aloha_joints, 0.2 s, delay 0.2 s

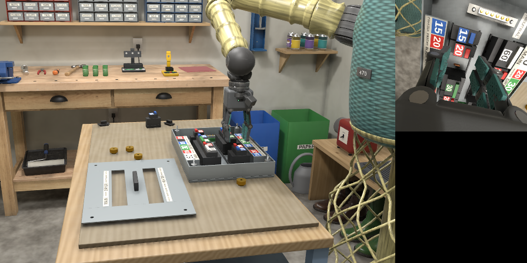R joints 110 46 54 132 -94 -66 1, 533 -150 110, 1 0 -100, 99 -15 1, 48. Torso joints 747. Base. Camera 1054 1020 528, -30 -90 -31, -95 31 2
[1.914, 0.806, 0.951, 2.303, -1.648, -1.143, 0.025, 0.43, 0.747, 0.000, 0.000, 0.000]

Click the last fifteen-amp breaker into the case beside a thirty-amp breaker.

[1.952, 0.946, 0.928, 2.263, -1.617, -1.181, 0.266, 0.43, 0.748, 0.000, 0.000, 0.000]
